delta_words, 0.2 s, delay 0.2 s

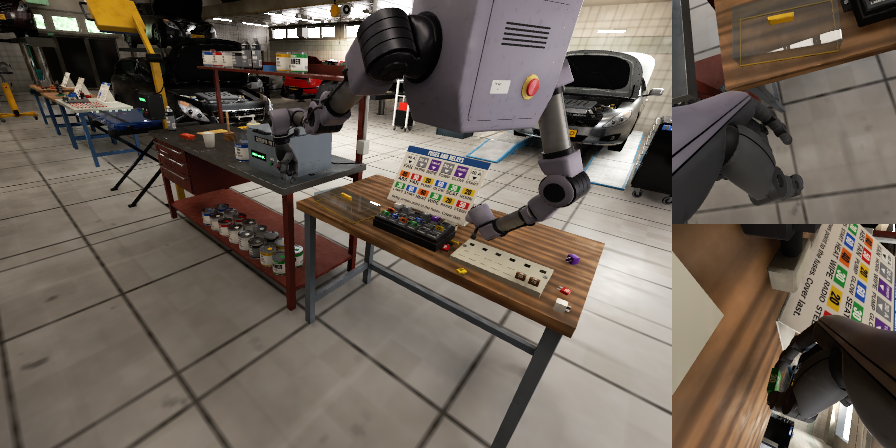R 651 591 1187, 80 52 32, -40 6 91, 12, tips 15 28 124, 22 66 125, 5 44 64, -12 41 57, -27 39 52. L -177 413 1187, -11 82 -57, -36 -56 -74, 24, tips 15 -20 124, 23 -73 125, 5 -44 74, -11 -40 66, -27 -38 59. Base. Camera 631, 2 46 89, 100 -4 0

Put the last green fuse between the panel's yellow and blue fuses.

R right 46 up 19 near 47 tipnear 22 ccw 1 tipright 25 close 12t504527490i498475490m500501499r500502499l500501499 L right 0 open 1t500500500i500500500m500500501r500500500l500500499
